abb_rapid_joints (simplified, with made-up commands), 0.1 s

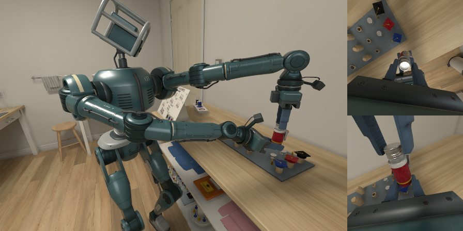R joints 76 -16 -92 42 -134 14 -142, 623 274 163, 59 73 -34, 77 -63 -2, 31. L joints 102 -15 95 39 -98 -98 2, 626 274 250, 0 0 -100, 44 -90 0, 35. Torso joints 357. Base. Camera 750 -343 484, -70 62 -34, 68 74 -5
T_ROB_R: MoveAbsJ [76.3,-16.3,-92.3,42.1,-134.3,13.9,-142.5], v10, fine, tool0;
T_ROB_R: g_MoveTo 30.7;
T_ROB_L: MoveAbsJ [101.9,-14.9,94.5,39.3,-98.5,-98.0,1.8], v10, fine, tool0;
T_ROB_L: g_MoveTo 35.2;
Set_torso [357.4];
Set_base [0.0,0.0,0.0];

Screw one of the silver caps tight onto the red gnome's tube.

T_ROB_R: g_MoveTo 22.9;
T_ROB_L: MoveAbsJ [101.8,-14.9,94.1,39.6,-98.1,-98.1,5.7], v20, fine, tool0;
Set_base [0.1,0.0,0.0];
